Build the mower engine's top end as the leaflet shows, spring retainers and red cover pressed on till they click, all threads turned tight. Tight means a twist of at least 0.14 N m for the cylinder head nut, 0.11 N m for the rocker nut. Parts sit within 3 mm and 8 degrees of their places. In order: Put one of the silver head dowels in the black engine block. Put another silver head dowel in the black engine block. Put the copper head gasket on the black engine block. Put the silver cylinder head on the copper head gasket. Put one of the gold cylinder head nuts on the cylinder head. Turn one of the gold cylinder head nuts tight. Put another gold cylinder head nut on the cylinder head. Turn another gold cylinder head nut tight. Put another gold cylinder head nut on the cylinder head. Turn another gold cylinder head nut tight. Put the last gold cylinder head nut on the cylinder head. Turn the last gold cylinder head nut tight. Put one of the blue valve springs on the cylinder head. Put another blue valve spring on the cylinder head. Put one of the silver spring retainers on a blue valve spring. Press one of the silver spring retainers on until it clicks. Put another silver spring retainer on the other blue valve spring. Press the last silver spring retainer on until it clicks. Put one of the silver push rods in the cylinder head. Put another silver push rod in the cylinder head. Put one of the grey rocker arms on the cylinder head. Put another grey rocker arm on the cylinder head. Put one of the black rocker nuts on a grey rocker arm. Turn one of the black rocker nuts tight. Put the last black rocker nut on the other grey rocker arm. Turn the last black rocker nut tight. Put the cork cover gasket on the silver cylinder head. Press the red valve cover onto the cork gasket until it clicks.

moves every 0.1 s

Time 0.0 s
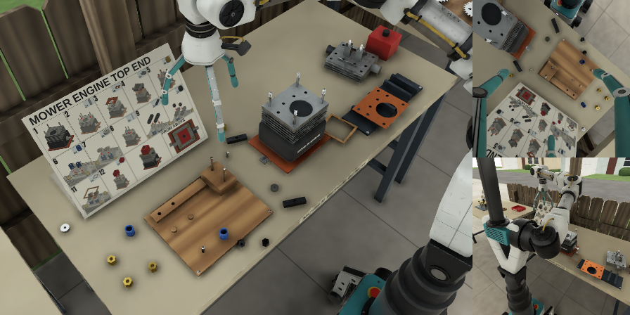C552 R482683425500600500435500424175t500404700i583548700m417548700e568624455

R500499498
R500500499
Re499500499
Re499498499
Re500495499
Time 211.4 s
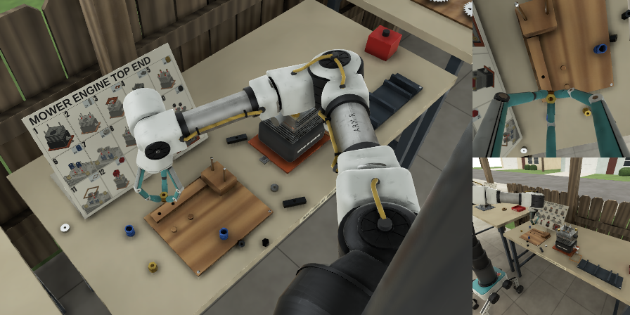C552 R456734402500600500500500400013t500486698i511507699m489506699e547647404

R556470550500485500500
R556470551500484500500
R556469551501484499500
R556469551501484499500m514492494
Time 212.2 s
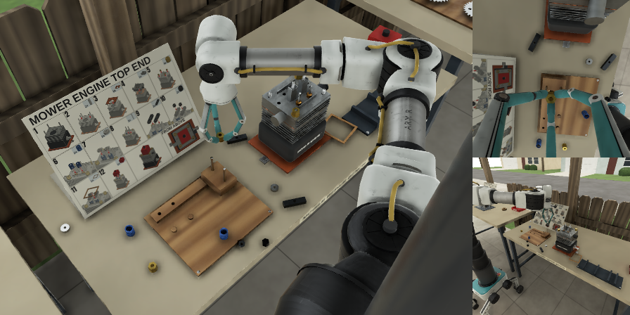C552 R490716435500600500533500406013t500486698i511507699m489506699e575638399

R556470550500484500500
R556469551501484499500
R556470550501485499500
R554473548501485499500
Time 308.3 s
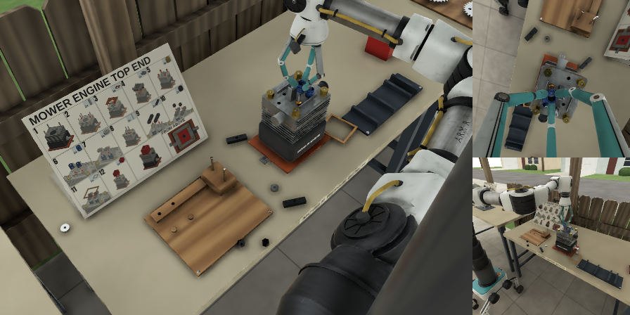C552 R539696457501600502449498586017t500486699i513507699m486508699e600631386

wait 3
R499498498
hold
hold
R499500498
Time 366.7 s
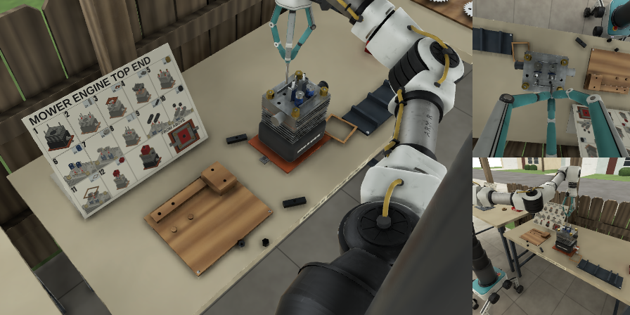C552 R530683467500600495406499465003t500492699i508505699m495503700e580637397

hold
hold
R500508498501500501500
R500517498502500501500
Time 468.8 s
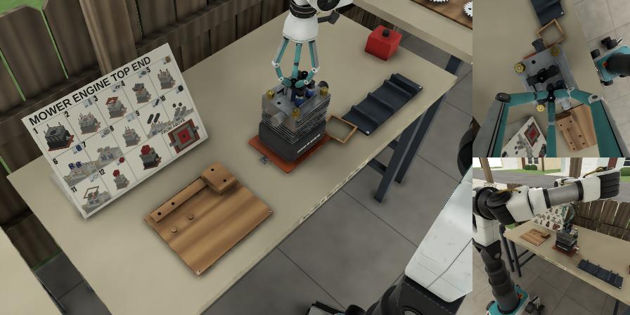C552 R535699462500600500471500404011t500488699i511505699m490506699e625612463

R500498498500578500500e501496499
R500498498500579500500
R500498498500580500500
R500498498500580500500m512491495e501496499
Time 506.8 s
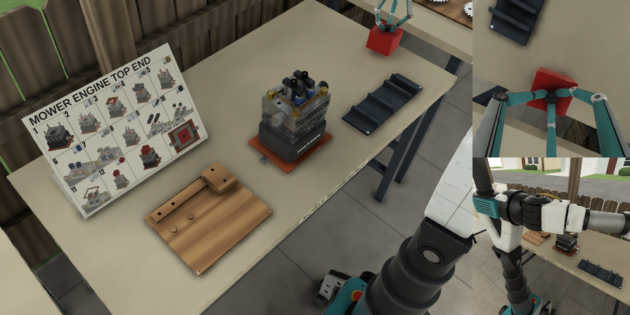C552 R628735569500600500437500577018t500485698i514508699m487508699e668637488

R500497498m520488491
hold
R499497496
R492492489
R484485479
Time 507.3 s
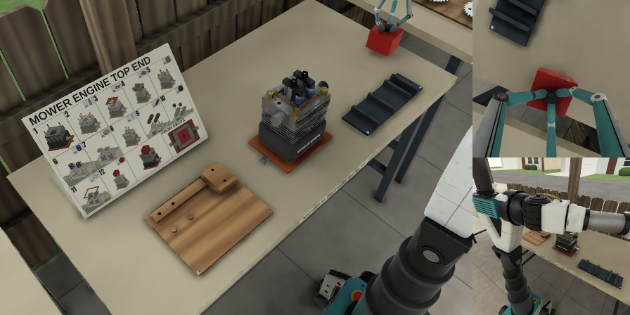C552 R627735568500600500437500577018t500485698i514508699m487507699e668637488

R473476467500501500500
R466470458
R460467452500502500500
R458465450
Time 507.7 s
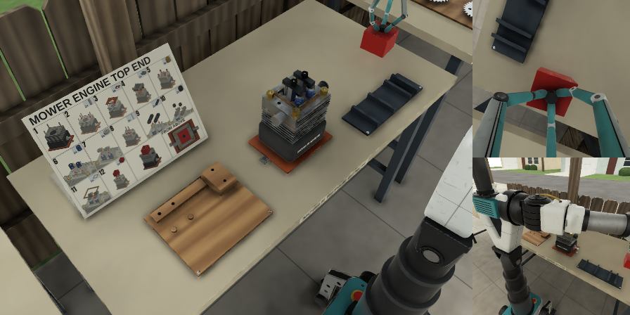C552 R618728558500600501437500578018t500485698i514508699m487507699e674635485

R456464448500502500500
R457464448e505492498
R456463448499502500500
R457464448
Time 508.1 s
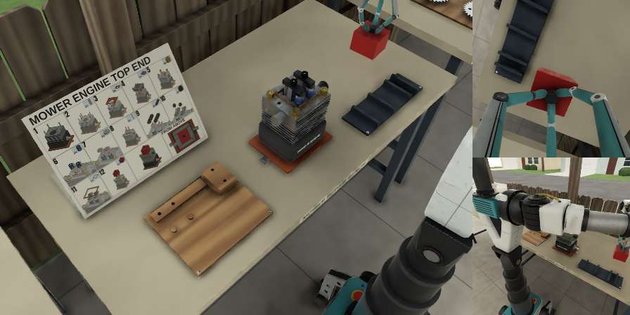C552 R605717542500600501439499579018t500485698i514508699m487507699e676633484

R457464448499502501500
R457464448
R457464448500502500500
R457464448
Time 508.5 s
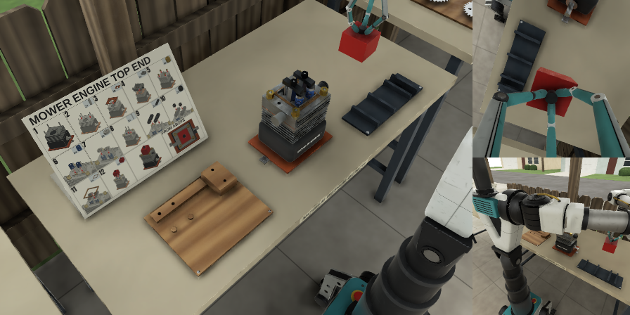C552 R591706526500600501440499580018t500485698i514508699m487507699e674631485

R456464448500502500500
R456464448
R457464448e473483509
R457465448499502500500e470481510
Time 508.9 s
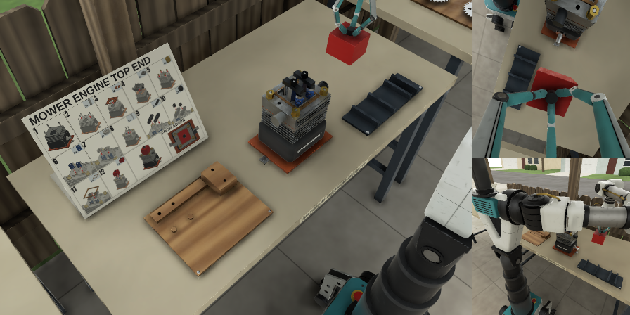C552 R578696511500600501442499581018t500485698i514508699m487507699e667629488

R457464448e466479510
R457464448500502500500e464479509
R457464448
R457465448500502500500
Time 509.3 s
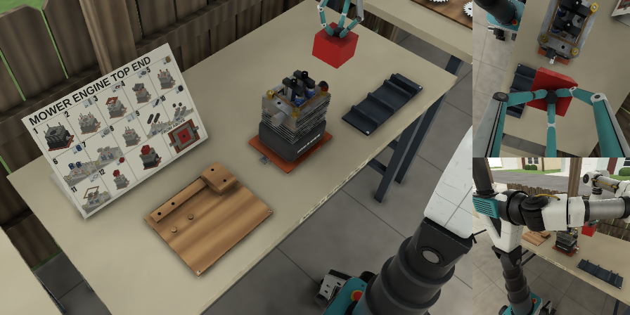C552 R564685495500600501443499582018t500485698i514508699m487507699e655621491

R456467447
R455470447
R454477446500502500500e451480502
R455484446e449479499
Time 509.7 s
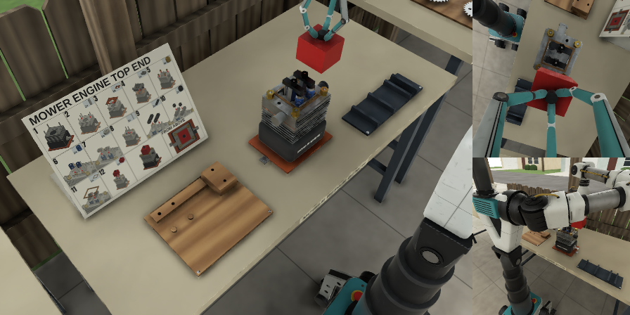C552 R550676479500600501445499583018t500485698i514508699m487507699e639615493

R461494452
R469502461
R481512475499501501500
R490520487
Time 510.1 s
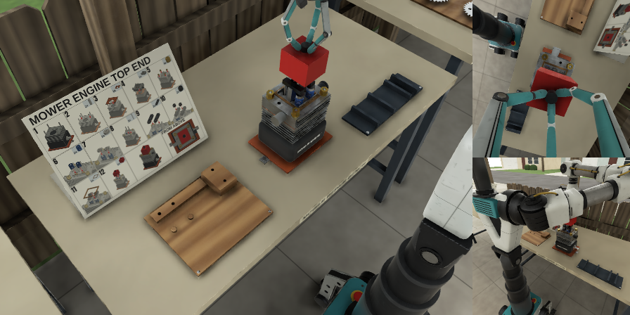C552 R540676466500600502446499584018t500485698i514508699m487507699e626611492

R497525494
R500528497
R500528499
R500527498
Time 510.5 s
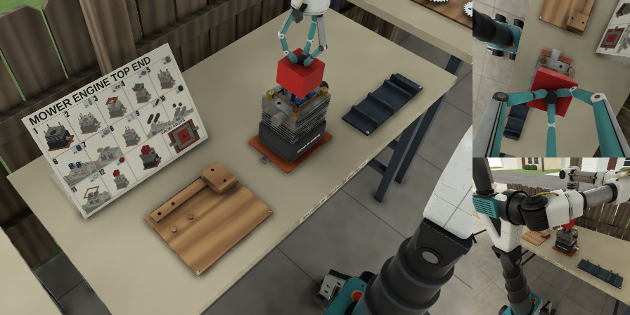C552 R539685465500600501446499584018t500485698i514508699m487507699e626615493

R500519498
hold
hold
hold
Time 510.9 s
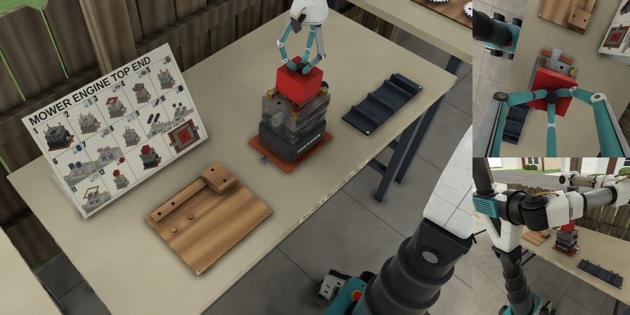C552 R539690465500600501446499584018t500485698i514508699m487507699e626618493

R500499499
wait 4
R501499499
hold
hold
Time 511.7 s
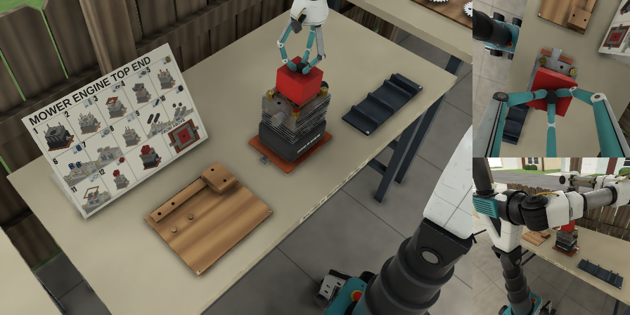C552 R539690465500600501446499584018t500485698i514508699m487507699e626618493

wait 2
R500501498501500500500
R500504498
R500507498
R500507498
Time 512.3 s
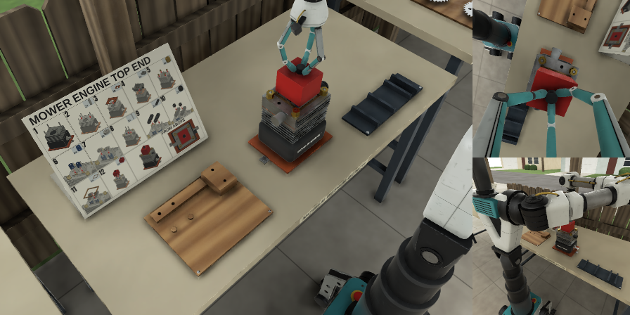C552 R539691465500600502446499584018t500485698i514508699m487507699e626618494

R500505498
hold
hold
hold
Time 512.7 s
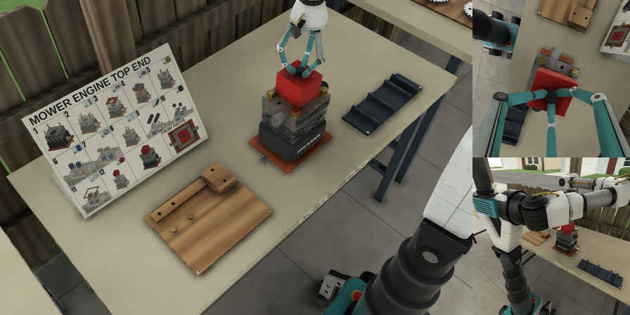C552 R539693465500600502446499584018t500485698i514508699m487507699e626619494

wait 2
R500499499
R500501499
R500504499
R500506498
R501509498e501502500
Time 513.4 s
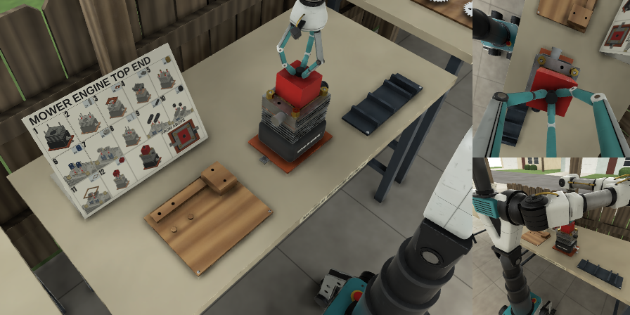C552 R539694465499600502446498584018t500485698i514508699m488507699e626620494

R501511498
R501513499
hold
hold
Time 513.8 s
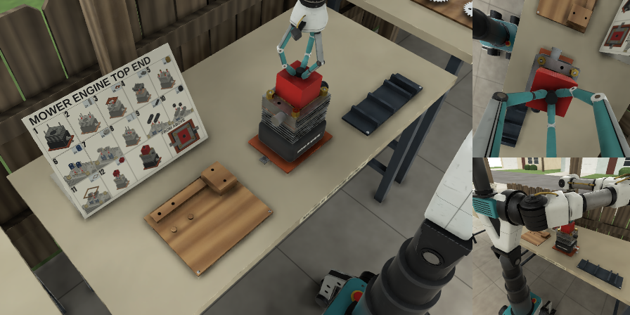C552 R539694465499600502446498584018t500485698i514508698m487507698e626619494

R500512499
R500511499
R501507499
R501503499
R501498499
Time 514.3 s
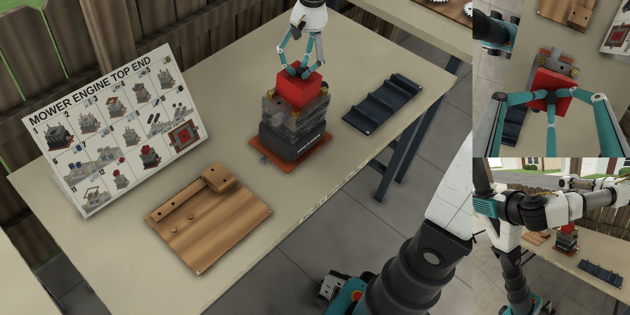C552 R539694465499600502446498584018t500485698i514508698m487507698e626619494

R501494499
R501493498
hold
hold
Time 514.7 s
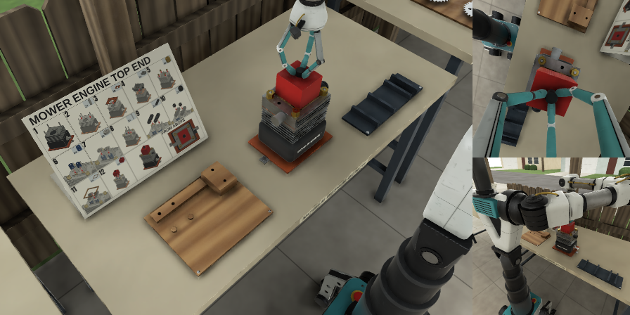C552 R539693465500600501446499584018t500484698i514508699m488507698e626619494

hold
Rt500511496i485492494m514491494
Rt500504499i495497498m505497498
Rt500499500i501500500m499500500
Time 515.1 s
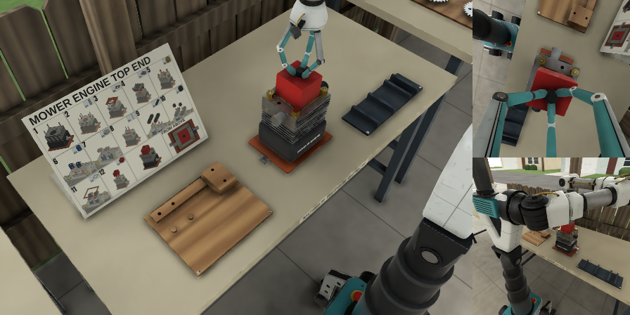C552 R539693465500600501446499584019t500484698i515508699m487508699e626619494

Rt500499500i501501500m499501500
Rt500498500i501501500m498501500
Rt500498500i502501500m498501500
Rt500494500i505503500m494503500
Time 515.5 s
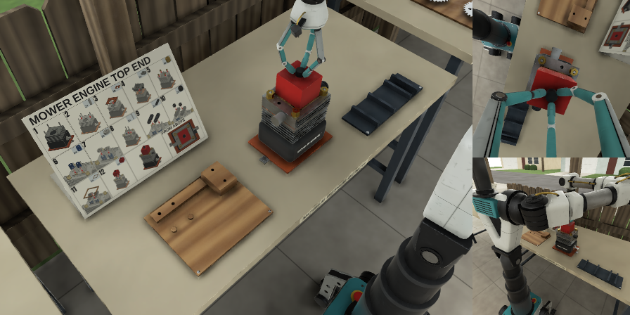C552 R539692466499600502446498584024t500482699i517509699m485509699e626618494

Rt500492500i507504500m492504500
Rm493504500
Rt500496501
Ri501501500m498501501
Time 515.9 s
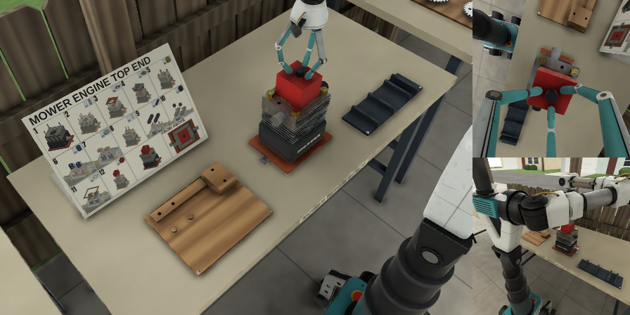C552 R539692465500600502446498584041t500473699i523513699m477513699e626618494

hold
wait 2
R500487498
R501473498
R503458496
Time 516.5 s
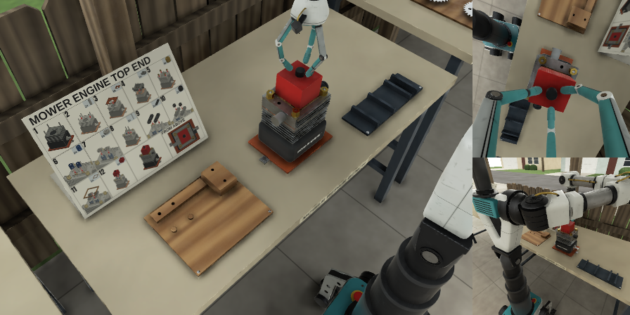C552 R539688465500600502446499584042t500473700i524514699m476513700e626617493

R506448494
R512440489e510473494
R516436486e513470493
R519440485
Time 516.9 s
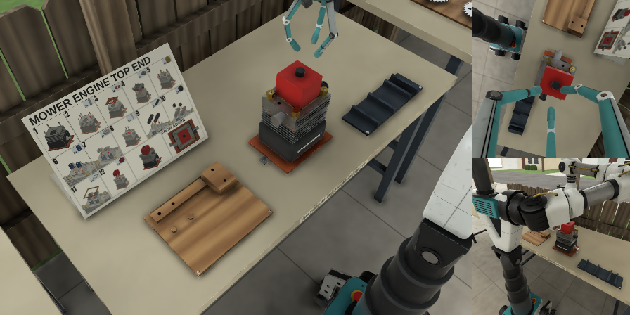C552 R542671463499600502446498584042t500473700i524514699m476513700e628610492

R517449486
R512467489
R506482494
hold
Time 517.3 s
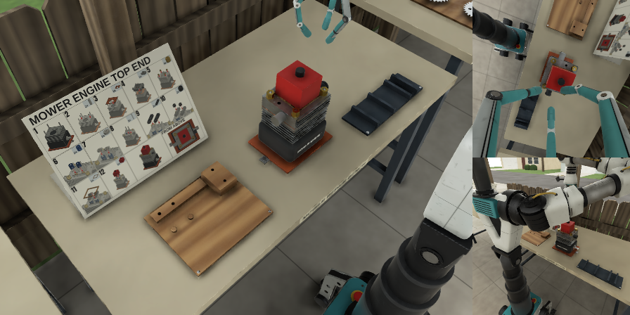C552 R546660460499600502446498584042t500473700i524514699m476513700e631604490

hold
R500498498
hold
hold
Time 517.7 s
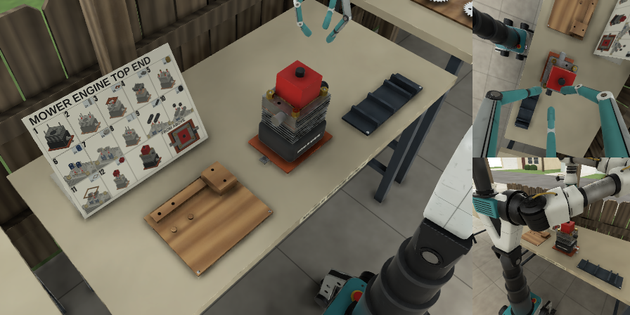C552 R546660460500600502446498584042t500473700i524514699m476513700e630604490

hold
hold
hold
hold
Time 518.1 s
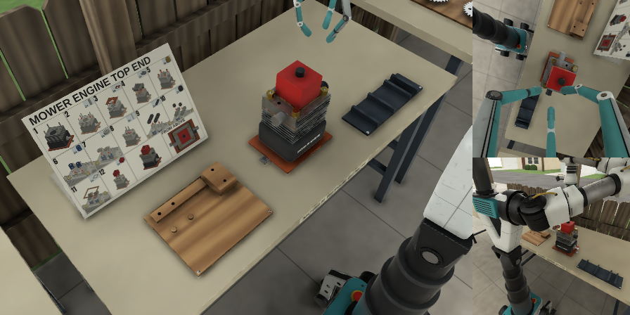C552 R546660460500600502446498584042t500473700i524514699m476513700e630603490

done
